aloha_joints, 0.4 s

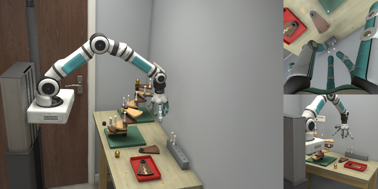R joints -9 43 81 1 50 -5, 708 106 236, 11 3 -99, 97 22 11, 31, tips 0 -22 147, 112 -37 129, 14 20 147, -14 19 147, -113 -37 129. Torso joints 799. Base. Camera 409 -1472 1017, 10 92 -38, 99 -8 7
[-0.154, 0.748, 1.413, 0.023, 0.868, -0.081, 0.20, 0.000, -0.022, 0.147, 0.112, -0.037, 0.129, 0.014, 0.020, 0.147, -0.014, 0.019, 0.147, -0.113, -0.037, 0.129, 0.799, 0.000, 0.000, 0.000]

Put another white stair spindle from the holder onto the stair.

[-0.092, 0.993, 1.135, 0.028, 0.845, -0.139, 0.16, 0.000, -0.021, 0.147, 0.112, -0.036, 0.130, 0.012, 0.017, 0.147, -0.012, 0.016, 0.147, -0.113, -0.037, 0.129, 0.799, 0.000, 0.000, 0.000]
